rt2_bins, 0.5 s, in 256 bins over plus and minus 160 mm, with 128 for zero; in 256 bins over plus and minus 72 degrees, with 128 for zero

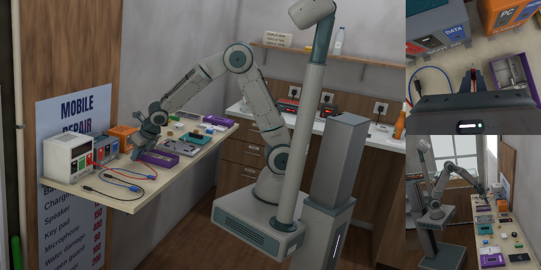R 527 280 932, 42 7 -91, 15 -99 -1, 11. Camera -595 1189 1548, 62 -71 -33, -72 -68 12

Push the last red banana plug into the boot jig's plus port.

0 126 198 144 128 128 146 255
